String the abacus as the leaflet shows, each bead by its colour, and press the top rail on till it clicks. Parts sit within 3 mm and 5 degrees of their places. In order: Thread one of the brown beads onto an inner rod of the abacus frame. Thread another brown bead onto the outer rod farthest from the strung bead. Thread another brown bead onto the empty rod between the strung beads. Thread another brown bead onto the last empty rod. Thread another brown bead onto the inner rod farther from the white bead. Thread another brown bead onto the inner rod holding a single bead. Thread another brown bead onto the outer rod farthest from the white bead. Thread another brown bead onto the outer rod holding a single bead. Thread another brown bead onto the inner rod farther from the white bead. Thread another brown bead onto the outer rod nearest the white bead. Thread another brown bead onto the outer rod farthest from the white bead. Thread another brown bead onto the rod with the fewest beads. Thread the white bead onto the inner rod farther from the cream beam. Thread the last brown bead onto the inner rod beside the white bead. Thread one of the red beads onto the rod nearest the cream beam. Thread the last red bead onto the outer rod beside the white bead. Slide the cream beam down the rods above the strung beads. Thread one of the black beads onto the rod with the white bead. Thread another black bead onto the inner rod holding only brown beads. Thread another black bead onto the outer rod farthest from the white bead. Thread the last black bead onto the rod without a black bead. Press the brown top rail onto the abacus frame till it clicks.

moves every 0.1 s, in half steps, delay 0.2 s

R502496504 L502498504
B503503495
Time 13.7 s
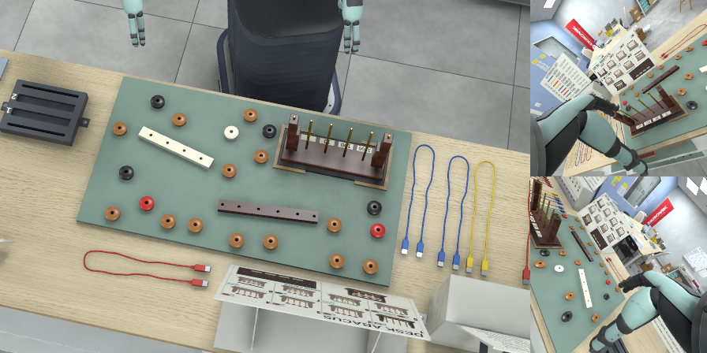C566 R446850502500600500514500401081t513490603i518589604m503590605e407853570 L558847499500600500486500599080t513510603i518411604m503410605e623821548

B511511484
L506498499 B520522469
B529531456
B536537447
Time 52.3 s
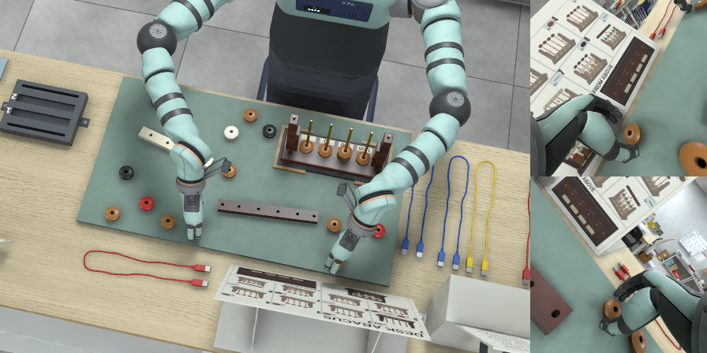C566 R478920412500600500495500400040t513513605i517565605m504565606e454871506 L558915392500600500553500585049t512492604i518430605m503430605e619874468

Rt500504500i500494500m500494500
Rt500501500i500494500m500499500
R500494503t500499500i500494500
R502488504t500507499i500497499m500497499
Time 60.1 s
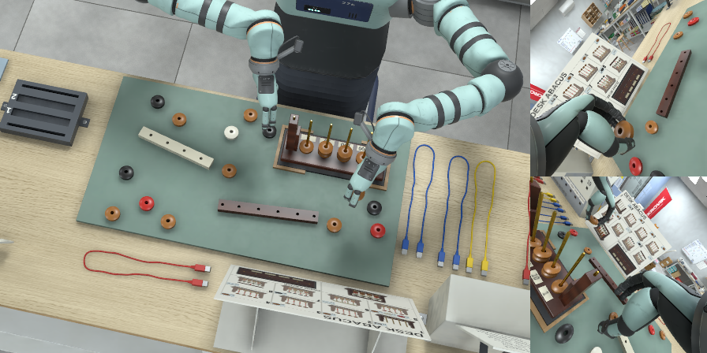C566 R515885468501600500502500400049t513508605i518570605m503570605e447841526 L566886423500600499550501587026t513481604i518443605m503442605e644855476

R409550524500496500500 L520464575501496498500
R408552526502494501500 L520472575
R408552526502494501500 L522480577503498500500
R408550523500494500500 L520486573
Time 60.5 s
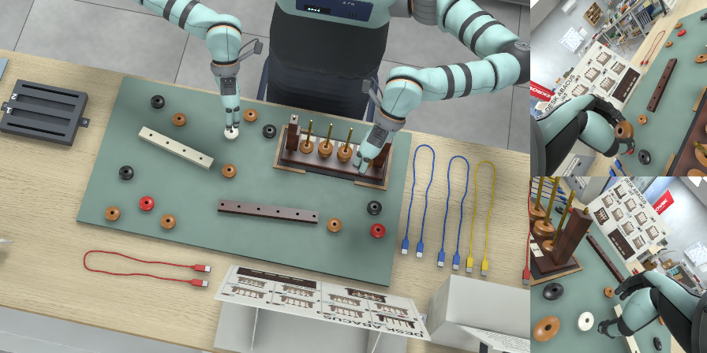C566 R495897474501600499506499400049t513508605i518570605m503570605e434851544 L570878438500600499548501588026t513481604i518443605m503442605e651848483

R409548524500494500500 L516492560503498500500
R418544523500496503500 L511498540
R434536517500496503500 L506498519
R458522512
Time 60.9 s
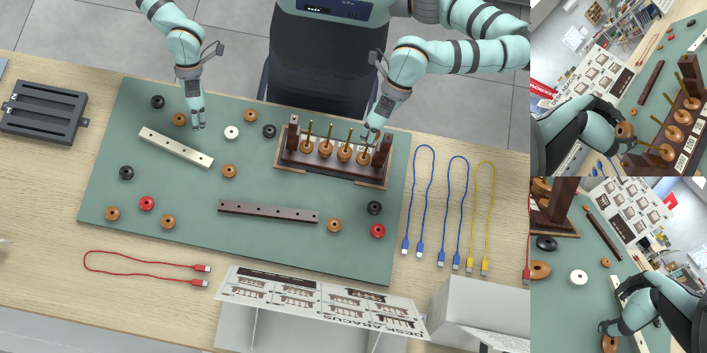C566 R474909479501600500511499401049t513508605i518570605m503570605e430856564 L574876453500600499547500588026t513481604i518443605m503442605e658844489

R482508505
hold
R503496502
hold
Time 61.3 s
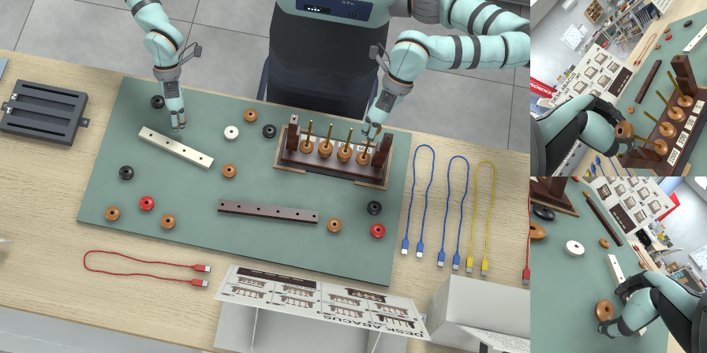C566 R464915481500600500513500401049t513508605i518570605m503570605e430856570 L575876455500600500547500588026t513481604i518443605m503442605e659844490

hold
hold
R504496501 L502498501
R506496502 L503498500
hold
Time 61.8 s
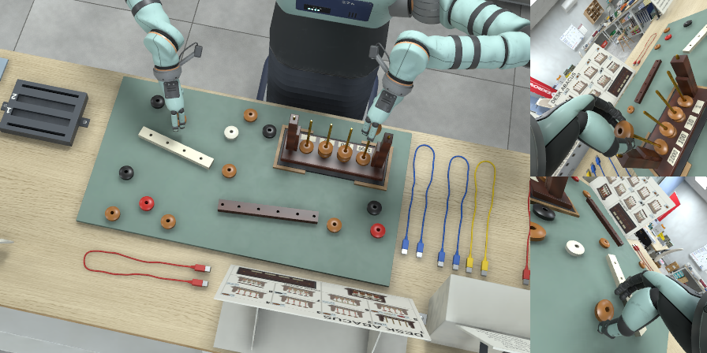C566 R464915481500600500513500401049t513508605i518570605m503570605e430856570 L575876455500600500547499588026t513481604i518443605m503442605e659844490

hold
hold
R502512501t500505500i500495500m500495500 L500504503
R503526502 L500512500
R503524502t500505500i500495500m500495500 L500520500
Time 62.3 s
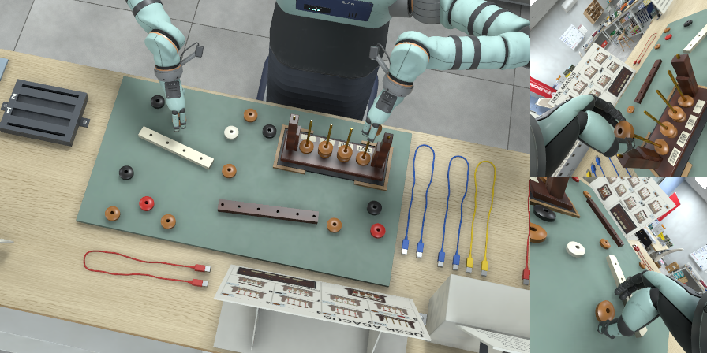C566 R465915481500600500513500401049t513508605i518570605m503570605e430856570 L575876455500600500547499588026t513481604i518443605m503442605e659844490

R502514501t500504500i500495500m500495500 L502524501
R500504503t500504500i500495500m500495500 L502536501
Rt500504500i500495500m500494500 L500548503
Rt500504500i500495500m500494500 L500558503
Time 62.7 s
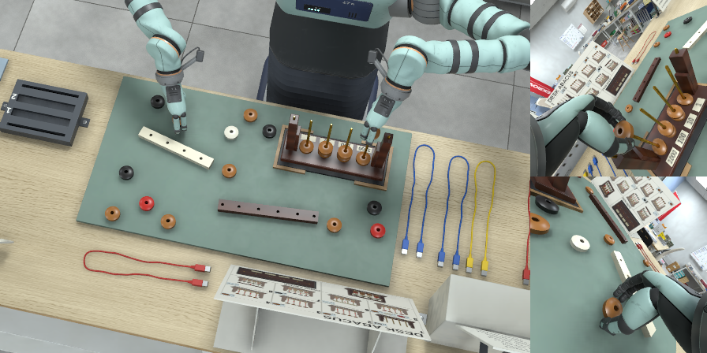C566 R465921481500600500513500401037t513514605i518564605m503564605e429857569 L575880455500600500547499588026t513481604i518443605m503442605e659846489

Rt500505500i500495500m500494500 L502560501
Rt499500500i500495500m500499500 L502548501
Rt500504499i500498499m500498499 L503532502499500502500
Rt500511497i499496498m500496498 L503516502
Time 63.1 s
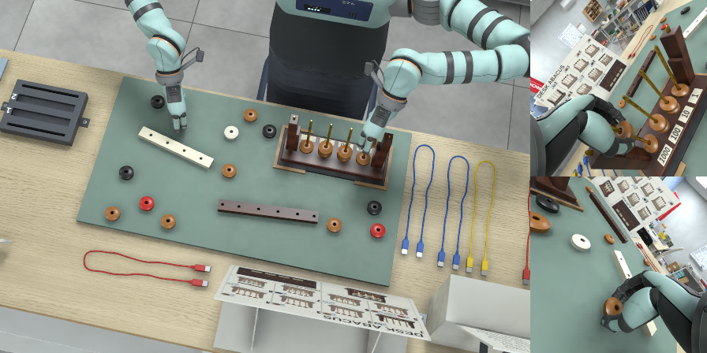C566 R465921482500600500513500401029t513517605i518558605m503558606e429857569 L575893455500600501547499588026t513481604i518443605m503442605e660851487

Rt501517496i499493498m500495498
Rt501513498i500494499
hold
R502494501 Lt501488498i499507499m501505499
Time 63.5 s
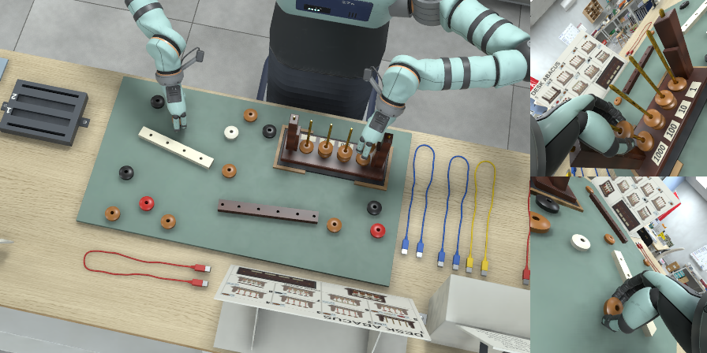C566 R465921482500600500513500401026t513518604i518557605m503558605e429857569 L575898455500600500547500588026t513481604i518443605m503442605e660853487

R504472501 L500498503t500496500i500502500m500502500
R513448499 Lt500501500i500499500m500499500
R538432495 L502498501t500501500
R564424486500502500500 Lt500501500i500498500m500498500
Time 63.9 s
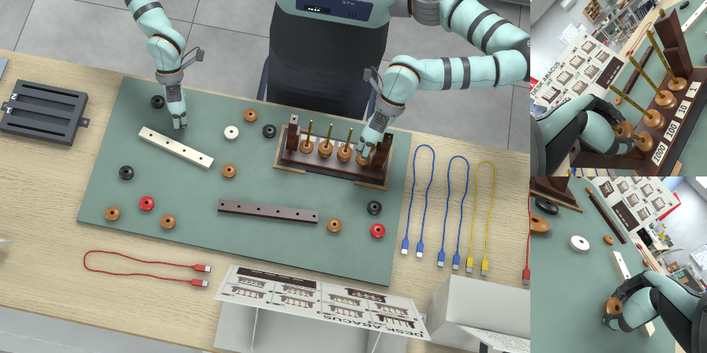C566 R465918481500600500513500401026t513519605i518557605m503558605e429857569 L575898455500600500547500588027t512482604i518443605m503442605e660853487

R579424482t501512497i499493498m501494498 L502496501t500502500i500498500m500497500
R585430480t501514497i499492498e510484424 L502488501t500505500i500493500m500494500
R588432479500502500500t501515496i499491498m501493498e517476417 L502470501t500509500i500490500m500490500
R589432482t501516496e527470414 L502448504t500507500i500491500
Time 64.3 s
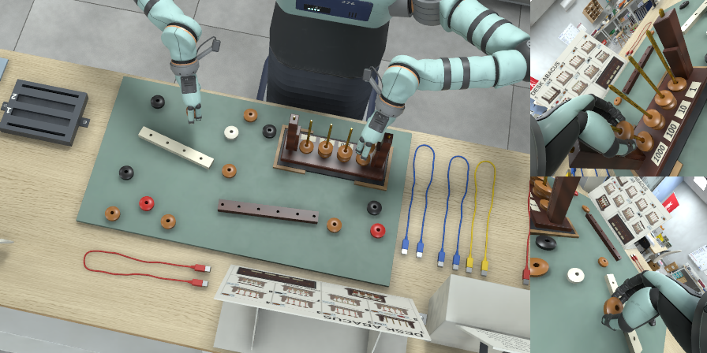C566 R477903479500600500512500401026t513519605i518557605m503558605e430855562 L575898455500600500547500588031t512484605i518441605m503440605e660853486

R589434482498502499500 L505420503
R587434481i499491497 L510400502500498500500
R590438480500502500500 L541416504500492500500
R594444478 L575440504500488500500
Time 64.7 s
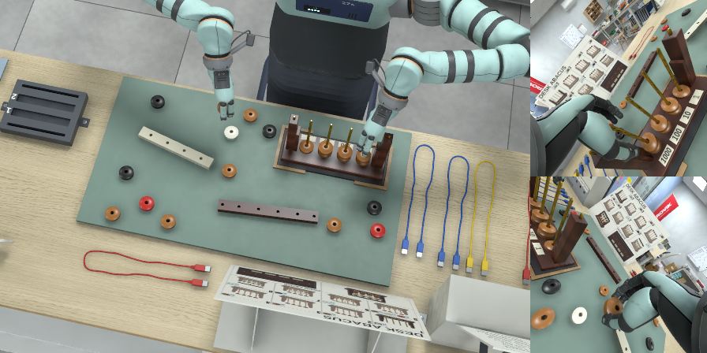C566 R496889473500600500511500401026t513519605i518557605m503558606e435849544 L575887454500600500547500588048t512491605i518431605m503430605e660849488

R601454478498502499500 L598458503500488500500
R604466478 L603466504500488500500
R605482476 L585466504498490499500
R602494477498502499500 L560468505500492497500
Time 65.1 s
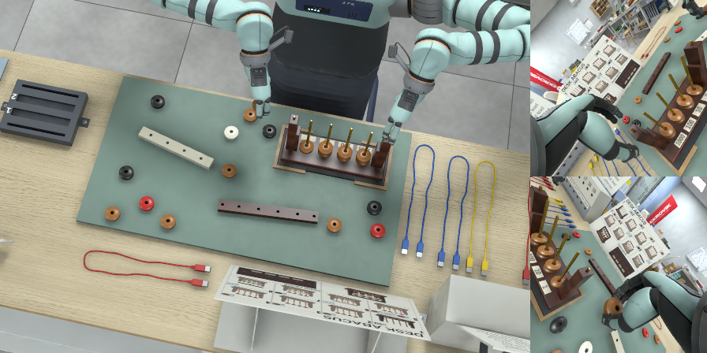C566 R517877468500600500509500400026t513519605i518557605m503558606e448839527 L589873455499600500540500592049t512492605i518430605m503430605e669846498

R584500481 L529480504
R561500487 L507492500
R529500494
R507498500 L497496505500500500500
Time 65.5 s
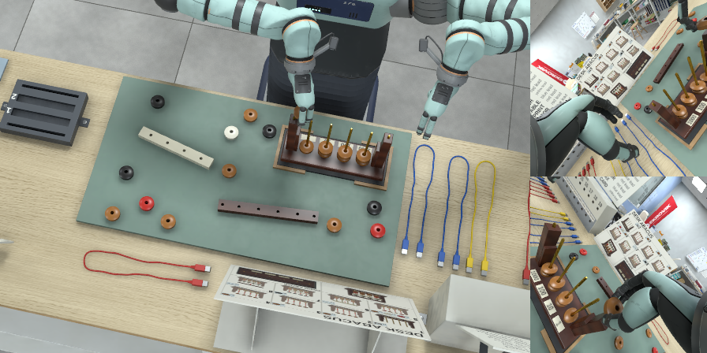C566 R539875463499600500508500400026t513519605i518557605m503558606e466833513 L603867455500600500535500594049t512492605i518430605m503430605e676847507

Rt500511497i500494498m500495498 L497496505
L498496503
hold
Ri499494499
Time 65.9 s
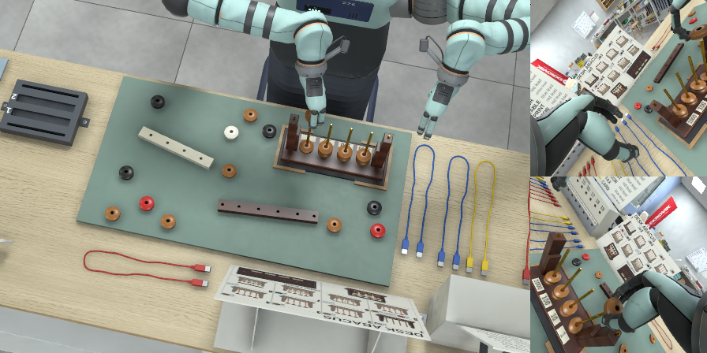C566 R543875462500600500508500400026t513519605i518557605m503558606e470833511 L603867455500600500535500594049t512492605i518430605m503430605e676847507

R496498502
R493498503 L496496502
hold
hold
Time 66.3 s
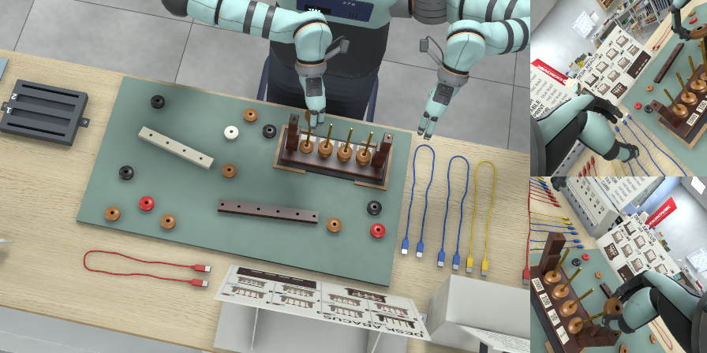C566 R543876462500600499508499400026t513519604i518557605m503558605e470833511 L603867455500600500535500594049t512492605i518430605m503430605e676847507

hold
R499506502
R499514502
R499520502 L498498503
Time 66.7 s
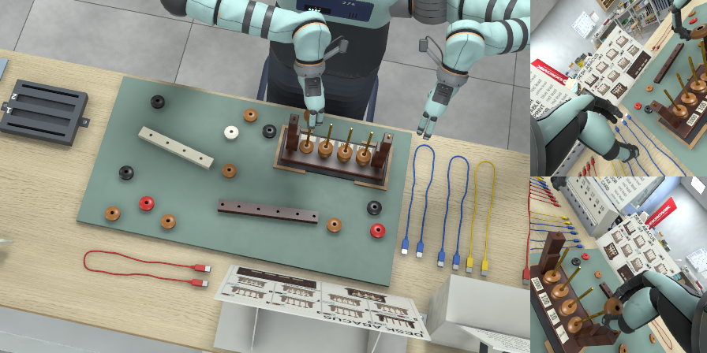C566 R542876462500600499508499400026t513519604i518557605m503558605e470833511 L603867455500600500535500594049t512492605i518430605m503430605e675847507

R499524502
R498536503
R498548503
R499558502
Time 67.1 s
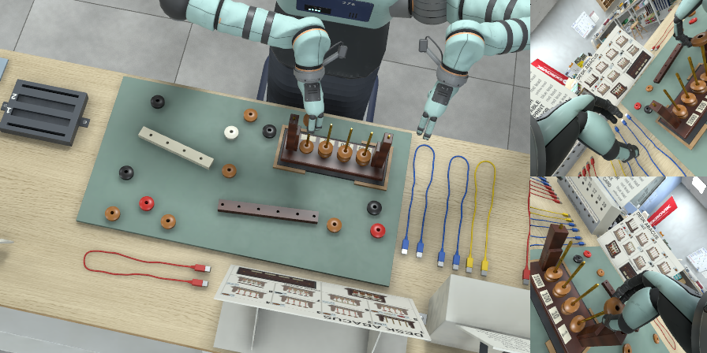C566 R542881461500600499508499400026t513519604i518557605m503558605e469835510 L603867455500600500535500594049t512492605i518430605m503430605e676847507

R499560502
R498548503
R498532503
R498516503
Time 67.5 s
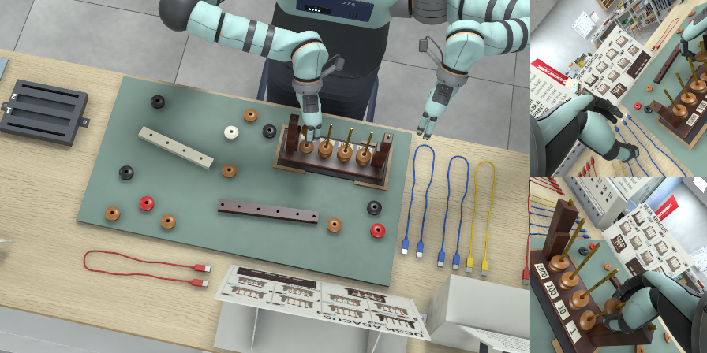C566 R542894461500600500508500400026t513519604i518557605m503558605e469841507 L603868455500600500535500594049t512492605i518430605m503430605e676847507

hold
hold
hold
hold
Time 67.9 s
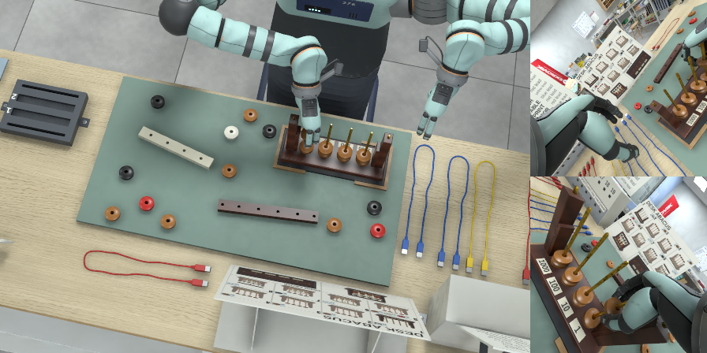C566 R542898461500600499508499400026t513519604i518557605m503558605e469843506 L603867455500600500535500594049t512492605i518430605m503430605e676847507

R499498502t500508499i500495499m500496499 L491496506
Rt500503500i500498500m500499500 L483498507
R498498503t500499500i500501500m500501500 L477498508
Rt500499500i500502500m500501500 L473498510
R498494503t500498500i500502500m500502500 L466500513
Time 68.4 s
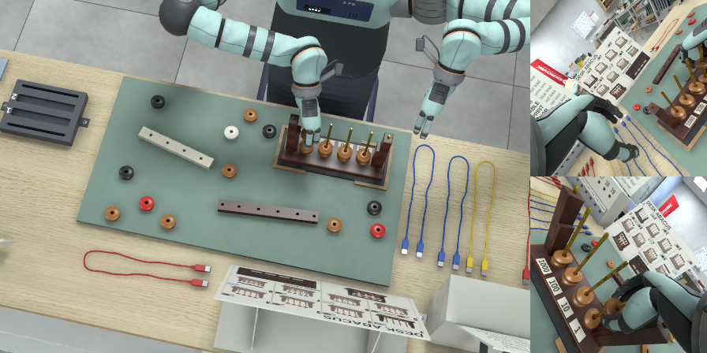C566 R542898461500600499508499400028t513518605i518557605m503558606e469843505 L601868456500600500535500594049t512492605i518430605m503430605e675846506

R499488502t500498500i500502500m500503500 L457500516
R499472502t500495500i500506500m500506500 L447502519
R498454503t500492500i500511500m500510500 L442502520e462478471
R498428503i500509500m501508500 L438502522
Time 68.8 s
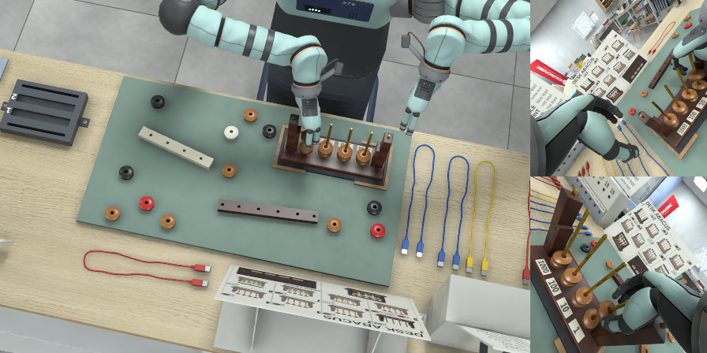C566 R542897461500600500508500400032t513516605i518560605m503561606e469843506 L593868458500600500535500594049t512492605i518430605m503430605e671845502

R493408500500502500500t500496500 L434502524
R467414491500504500500 L434502524
R438436481500506500500 L432504523500502500500
R418464471500506500500 L429504524
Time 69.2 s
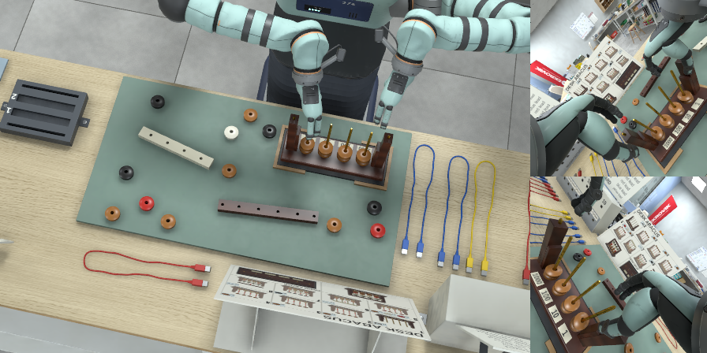C566 R541881461500600499507499400049t513509605i518570605m504570606e469836510 L579870463500600500535500594049t512492605i518430605m503430605e662839495

R407488466500506500500 L428504523
R402506465500506500500 L427504524
R405516468499506502500 L427504527499502502500
R407522469499508502500 L427504527
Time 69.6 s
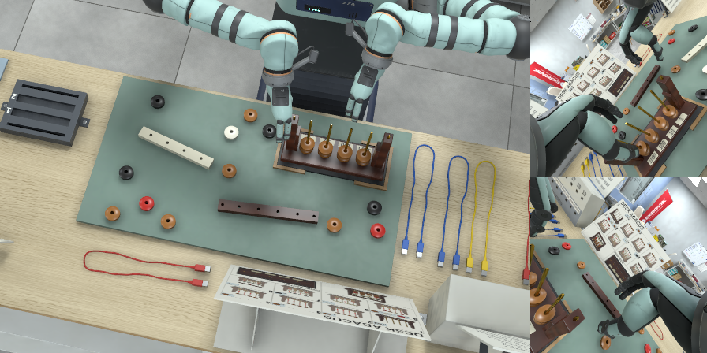C566 R522875454501600500502500400049t513508605i518570605m504570606e459837516 L563871467501600500535500594049t512492605i518430605m503430605e648834489

R410528468500508500500 L427504527
R413534468500506500500 L426506526
R413538468499506502500 L426512526
R413540468499508502500 L427522527
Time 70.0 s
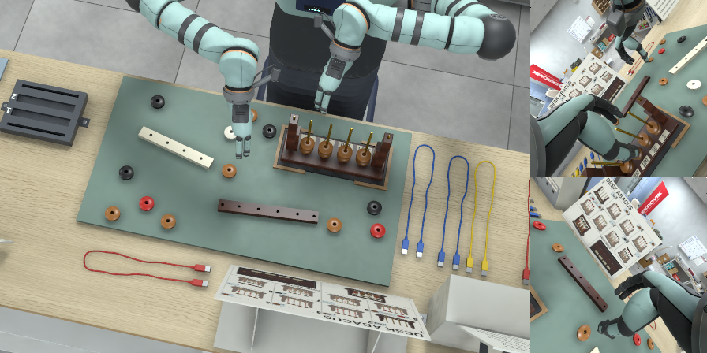C566 R502881446501600500497500400049t513508605i518570605m504570606e449845521 L547873473501600500536500593049t512492605i518430605m503430605e632830486

R414538469499508502500 L431532525500502503500
R416538470499506502500e484524508 L438544522
R414538469500506500500 L446556521499502502500
R414536469499508502500 L453564518
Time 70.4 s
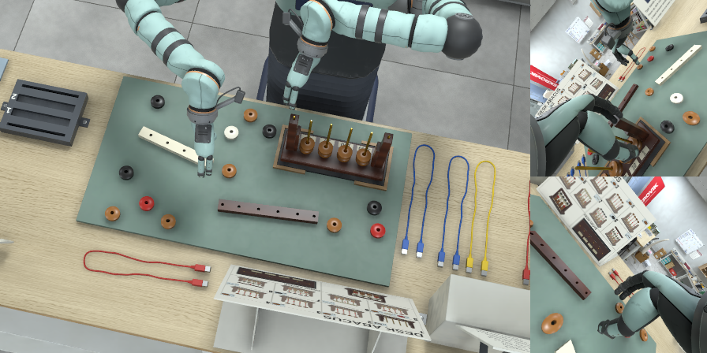C566 R482890439501600500492500400049t513508605i518570605m504570606e443852524 L530879478500600500536500593049t512492605i518430605m503430605e614828485

R414536469499508502500 L454568517
R416538470499506502500 L457572516
R416538470499506502500 L457572516500502500500e442552486
R415536467497508500500 L460572516
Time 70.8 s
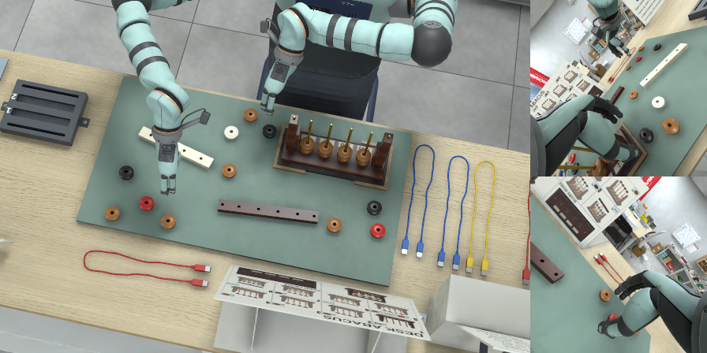C566 R462899432500600501487501401049t513508605i518570605m504570606e440858525 L519894482500600500537500593049t512492605i518430605m503430605e600833483

R417536466497508500500 L462570515500502503500
R417536468499506502500 L468558514
R420536471499506502500 L476544510
R435528474499506502500 L488522506
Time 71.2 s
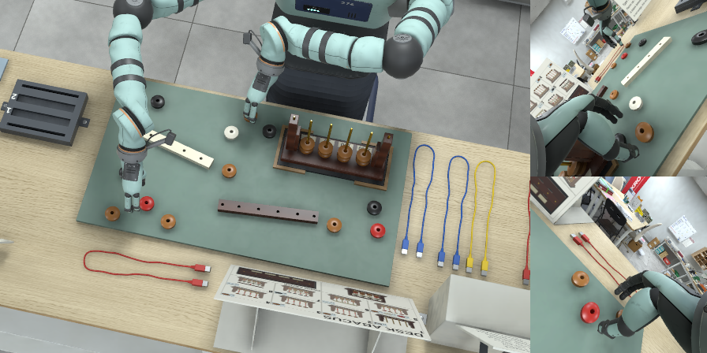C566 R442909424501600500482501402049t513508605i518570605m504570606e441864522 L510910485500600500538500592049t512492605i518430605m503430605e587843482

R452520481499504502500
R477508491 L503496502
R498500499499502502500
hold
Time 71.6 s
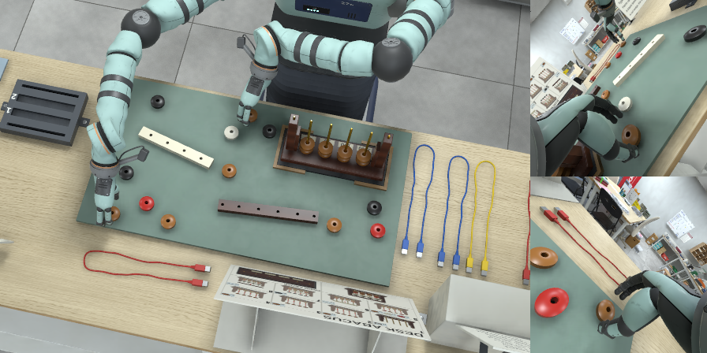C566 R428915419501600501479501402049t513508605i518570605m504570606e445871515 L507915486500600500538500592049t512492605i518430605m503430605e583847482

hold
L502498501
hold
R505494503
R509494504 L504496501
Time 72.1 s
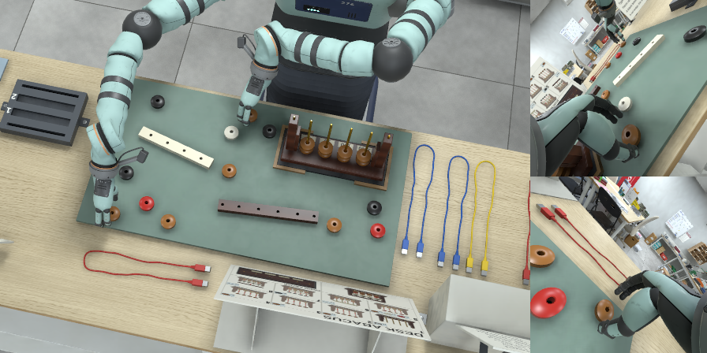C566 R428915419500600500478500402049t513508605i518570605m504570606e445872514 L507915486500600500538500592049t512492605i518430605m503430605e583848482

R509494504
L504498501
hold
hold
